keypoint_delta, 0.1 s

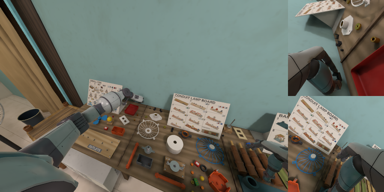R 554 530 186, 1 100 0, 34 0 94, 119, tips 21 -14 152, 30 130 154, 6 130 154. L -47 684 819, 8 78 62, -99 0 13, 12, tips 21 -36 153, 23 -81 154, 9 -55 79. Base. Camera 1550, 0 60 80, 100 0 0

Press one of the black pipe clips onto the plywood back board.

R500500500t500500500i500500500m500500500 L500499500512501499489501502t501486496i502514496m500500500 B500500500
